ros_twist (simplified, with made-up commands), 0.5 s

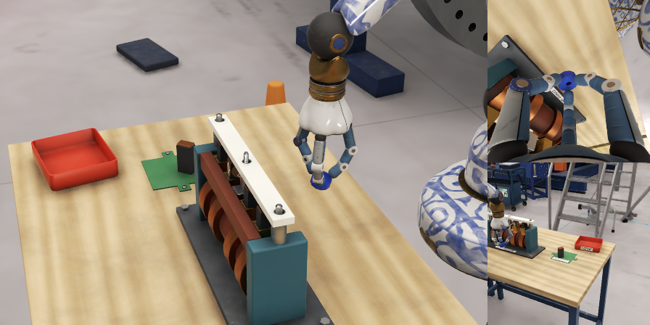R 414 -24 115, 1 -1 -100, -45 89 -1, 25, tips 0 -21 144, 16 10 144, -19 10 145. Camera 897 1100 832, -25 -83 -50, -95 30 -1

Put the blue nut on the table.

twist: {linear: {x: -0.043, y: -0.018, z: -0.135}, angular: {x: 0.01, y: 0.00, z: -0.55}}
gripper: {position: 0.010}
thumb: {thumb_x: 0.000, thumb_y: 0.000, thumb_z: 0.000}
index: {index_x: 0.000, index_y: 0.000, index_z: 0.000}
middle: {middle_x: 0.000, middle_y: 0.000, middle_z: 0.000}
